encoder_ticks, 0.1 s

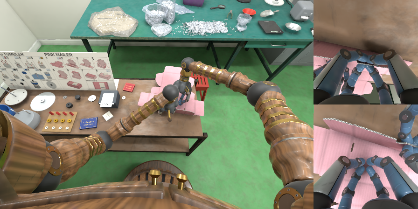R joints 23 66 -99 69 89 -86 -13, 643 -71 25, -38 5 -92, 47 87 -15, 15, tips 0 -16 179, 17 0 179, -2 18 179, -17 -1 179. L joints 34 22 -78 111 8 -107 17, 570 18 53, 26 7 -96, -83 53 -19, 1, tips 0 13 171, 12 8 170, 3 -8 169, -9 -1 170. Torso joints 267. Base. Camera 99 11 856, 52 7 -85, 14 -99 0
2313,2800,920,2833,3060,1067,1905,15,0,-16,179,17,0,179,-2,18,179,-17,-1,179,2433,2300,1156,3312,2143,827,2240,1,0,13,171,12,8,170,3,-8,169,-9,-1,170,267,0,0,2048

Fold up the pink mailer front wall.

2314,2799,922,2835,3057,1065,1906,17,0,-17,179,17,0,179,-5,20,180,-54,-6,189,2433,2300,1156,3314,2142,827,2240,0,0,-3,161,-13,0,152,0,16,151,16,0,151,265,0,0,2047
